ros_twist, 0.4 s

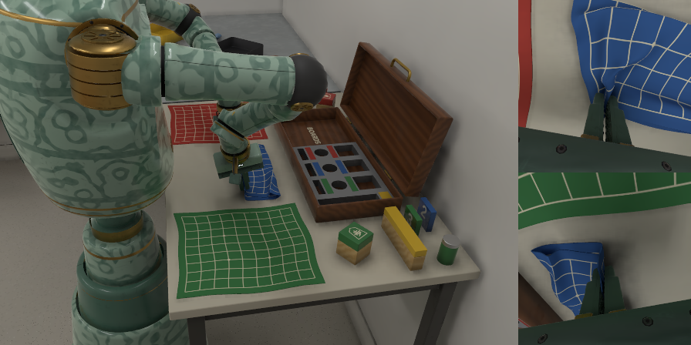R 323 9 828, 19 26 -95, -98 6 -19, 3. L 324 177 824, 1 -1 -100, -5 -100 1, 5. Base. Camera 103 -958 1537, 21 80 -56, 97 -25 1

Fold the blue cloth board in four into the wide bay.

right_twist: {linear: {x: 0.000, y: 0.000, z: 0.000}, angular: {x: 0.00, y: 0.00, z: 0.00}}
right_gripper: {position: 0.000}
left_twist: {linear: {x: -0.001, y: -0.007, z: -0.024}, angular: {x: 0.00, y: 0.00, z: -0.01}}
left_gripper: {position: 0.006}
cmd_vel: {linear: {x: 0.000, y: 0.000}, angular: {z: 0.000}}
